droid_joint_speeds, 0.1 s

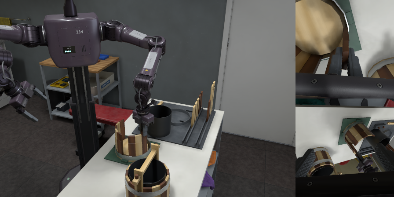R joints 117 41 -128 81 -57 55 73, 538 -187 1215, -18 54 -82, -86 32 40, 110. L joints 78 45 -100 78 -70 -5 63, 523 281 988, 0 0 -100, 87 49 0, 9. Torso joints 922. Base. Camera 1660 -6 1778, -86 24 -45, 27 96 -1

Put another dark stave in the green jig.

[0.00, 0.00, 0.00, 0.00, 0.00, 0.00, 0.00, 0.00, -0.10, -0.07, -0.02, -0.12, 0.11, -0.02, -0.06, 1.00, 0.000, 0.000, 0.000, 0.00]
